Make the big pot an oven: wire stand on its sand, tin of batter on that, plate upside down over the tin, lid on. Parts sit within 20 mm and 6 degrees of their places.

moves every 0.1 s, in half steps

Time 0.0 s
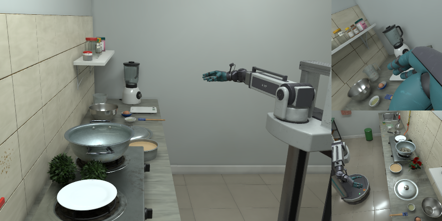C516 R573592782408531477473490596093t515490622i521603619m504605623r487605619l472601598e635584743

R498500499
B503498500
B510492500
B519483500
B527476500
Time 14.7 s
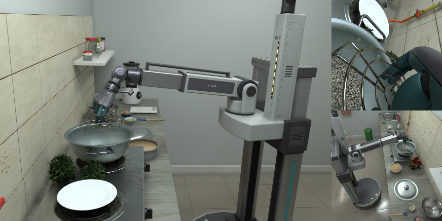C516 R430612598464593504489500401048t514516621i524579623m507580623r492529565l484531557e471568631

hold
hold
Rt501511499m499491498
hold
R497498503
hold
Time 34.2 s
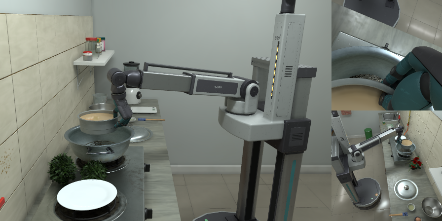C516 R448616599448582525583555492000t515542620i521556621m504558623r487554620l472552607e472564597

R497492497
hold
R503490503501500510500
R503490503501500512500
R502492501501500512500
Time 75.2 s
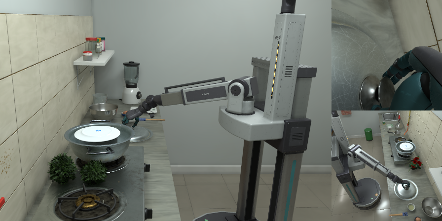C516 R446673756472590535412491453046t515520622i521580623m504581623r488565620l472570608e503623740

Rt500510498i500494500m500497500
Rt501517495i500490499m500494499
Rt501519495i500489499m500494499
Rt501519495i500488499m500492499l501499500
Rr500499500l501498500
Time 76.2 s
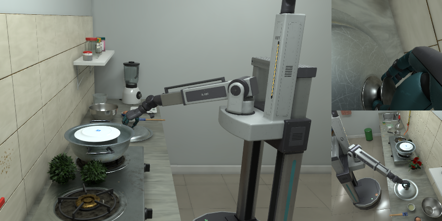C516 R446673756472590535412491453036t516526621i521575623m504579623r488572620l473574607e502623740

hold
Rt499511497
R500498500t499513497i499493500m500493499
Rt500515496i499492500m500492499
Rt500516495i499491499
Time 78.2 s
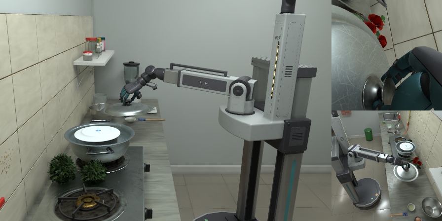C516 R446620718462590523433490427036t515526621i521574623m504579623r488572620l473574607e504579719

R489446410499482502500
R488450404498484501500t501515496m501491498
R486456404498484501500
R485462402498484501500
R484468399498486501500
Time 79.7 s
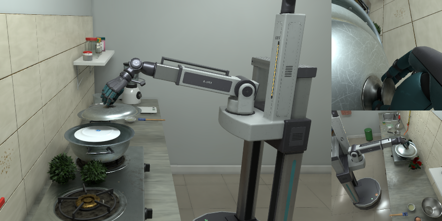C516 R435602637455589506465488407036t516526621i521574623m504578623r488572620l473574607e487564661

R486508396498490501500
R486508398499490502500
R487508400499490502500
R489510408498490501500
R490510426498492501500
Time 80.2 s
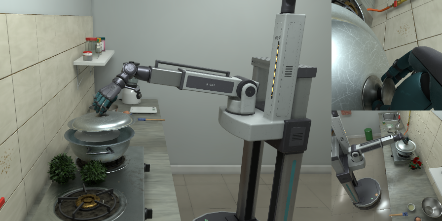C516 R431605606454589501475488404036t516526621i521574623m504578623r488572620l473574607e481566639

R493506452
R497502476498498501500
R498498492
hold
hold
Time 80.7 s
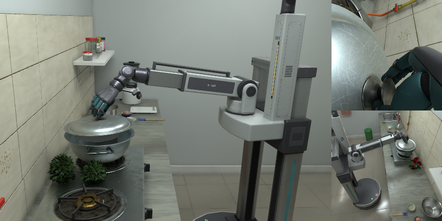C516 R430606599454589499477487404036t516526621i521574623m504578623r488572620l473574607e480568634

hold
hold
hold
R499500504
hold
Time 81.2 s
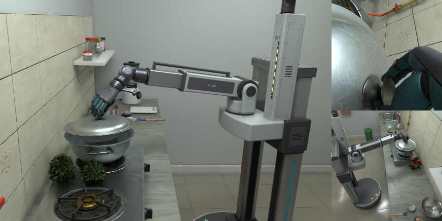C516 R430606599454589499477487404036t516526621i521574623m504578623r488572620l473574607e480568634

hold
hold
hold
hold
hold
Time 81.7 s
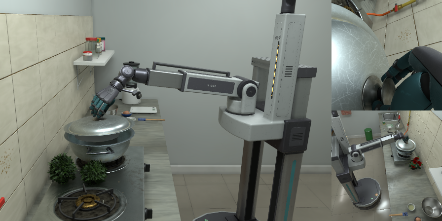C516 R430606599454589499477487404036t516526621i521574623m504578623r488572620l473574607e480568634

hold
hold
R502508501503500503500
R504520501504500507500
R504528499505500509500
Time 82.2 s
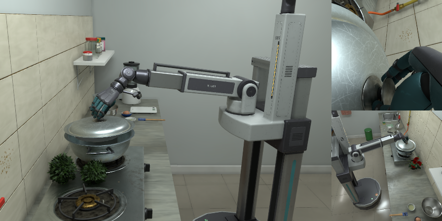C516 R430608599452588501477488403036t516526621i521574623m504578623r488572620l473574607e481570634

R502528499506500507500
R502526501505500505500
R501522502
R501516502
R500510500
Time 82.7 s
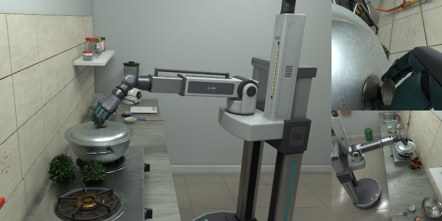C516 R430616599448586504477490403036t516526621i521574623m504578623r488572620l473574607e483576632

R500506500
hold
hold
hold
hold
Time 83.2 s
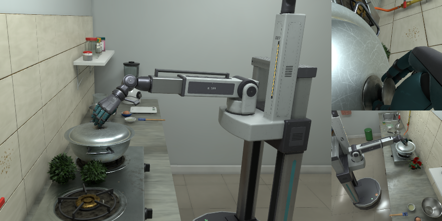C516 R430616599448586504477490403035t516526621i521574623m504578623r488572620l473574607e483577632

hold
hold
hold
hold
hold
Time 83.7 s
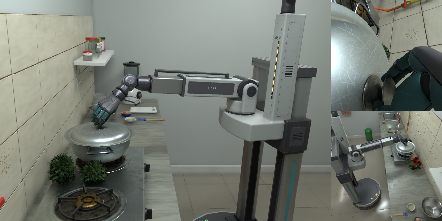C516 R430616599448586504477490403035t516526621i521574623m504578623r488572620l473574607e483577632

Rt500514496m500491497
hold
R499500502
Rt501514497r500498499
hold
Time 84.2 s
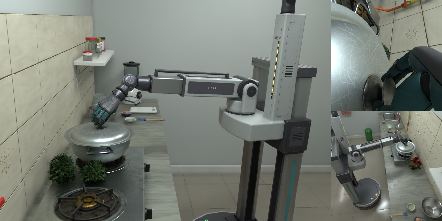C516 R430616599449586504477490403035t515526621i521574623m504578623r488572620l473574607e483577632

hold
hold
hold
hold
hold
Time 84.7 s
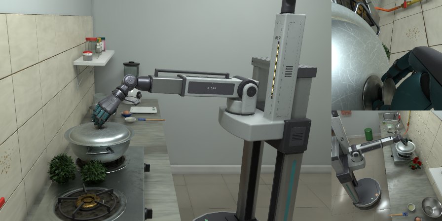C516 R430616599449586504477491403035t516526621i521574623m504579623r488571619l473574607e483577632

hold
hold
hold
hold
hold
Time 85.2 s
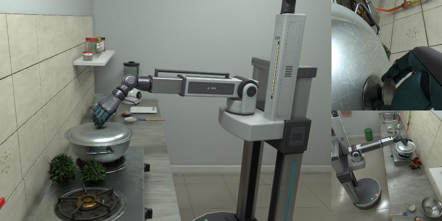C516 R430616599449586504477491403035t516526621i521574623m504579623r488571619l473574607e483577632

hold
hold
hold
hold
hold
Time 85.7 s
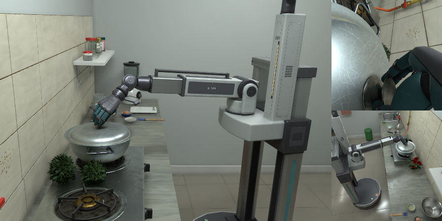C516 R430616599449586504477491403035t516526621i521574623m504579623r488571619l473574607e483577632

hold
hold
hold
hold
hold
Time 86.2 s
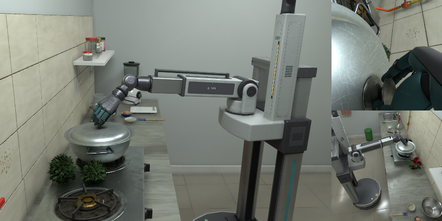C516 R430616599449586504477491403035t516526621i521574623m504579623r488571619l473574607e483577632

hold
hold
hold
hold
hold
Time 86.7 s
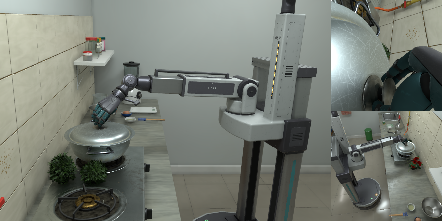C516 R430616599449586504477491403035t516526621i521574623m504579623r488571619l473574607e483577632

R498502501t500511497i499493499m501492498
Rt500504499i500497500m500497499
Rt500499500i500501500m500501500r500501500
Rl500501500
Ri500501500m500501500r500502500l500502500
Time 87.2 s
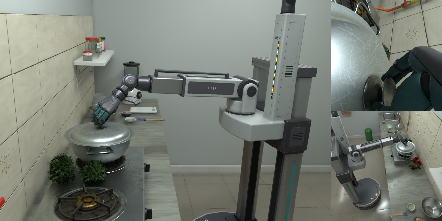C516 R430616599448586504477490403039t516524621i521575623m504580623r488571619l473574607e483577632

Rt500499500i500501500m500501500l500502500
Rt500498500i500503500m500503500r500503500l500503500
Rt500491500i500507500m500506500r500508500l500507499
Rt500486500i500510500m500509500r500513500l500510498
R499500502t500486500i500510500m500509500r500513500l500512497
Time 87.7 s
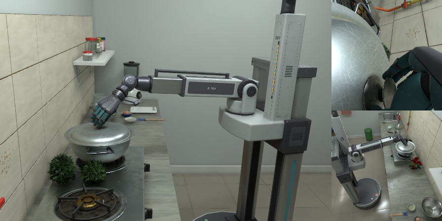C516 R430616599448586504477490403053t516516622i521582623m504586623r487580619l472582606e483577632

Ri500506500l500508498
Rm500502500
Rm500499500
R504492501m500498500
R511480501m500497500
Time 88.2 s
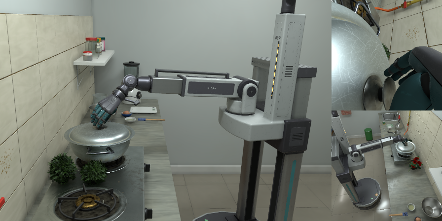C516 R431616599448586504477490403067t515507622i521588623m504590623r487588619l472589604e484576632

R523462502
R535444505498500501500t500498500i500502500m500501500r500503500l500501499
R547434514495502497500t500494500i500505499m500505500r500506500l500504498
R554432522493504496500t500493500i500506499m500506500r500507500l500505498
R558432529490506494500
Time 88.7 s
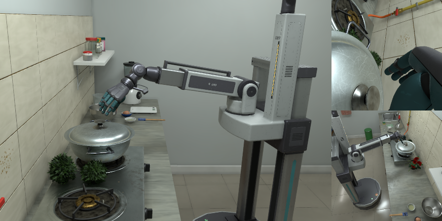C516 R442601601449586502476488404075t515503622i521592622m504593623r487593619l472593603e494564636

R560432535488506493500
R556440536490506494500
R551446534490506494500
R536460523492504494500
R521476515
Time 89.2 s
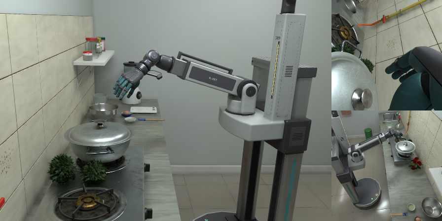C516 R457585609453588496470480407079t515500622i521594622m504594623r487595619l472594602e508553645

R507490509
hold
R498500501
hold
R498500501498500501500
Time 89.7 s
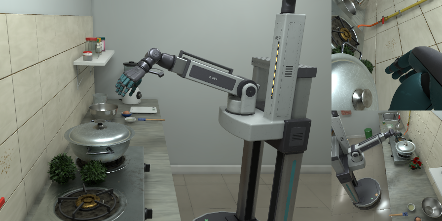C516 R459584610454589496470480407079t515500622i521594622m504594623r487595619l472594602e509552646

hold
hold
hold
hold
hold
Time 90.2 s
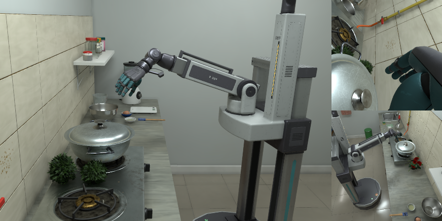C516 R458584610454588495470479407079t515500622i521594622m504594623r487595619l472594602e509552646

hold
hold
hold
hold
hold
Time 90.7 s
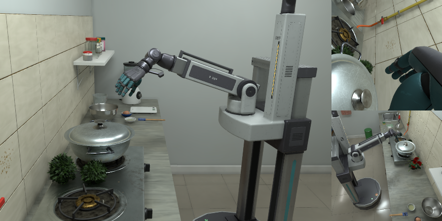C516 R458584610454589495470479407079t515500622i521594622m504594623r487595619l472594602e509552646

hold
hold
hold
hold
hold
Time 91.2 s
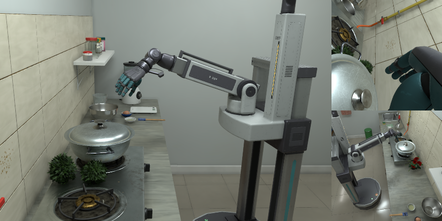C516 R458584610454589495470479407079t515500622i521594622m504594623r487595619l472594602e509552646

done
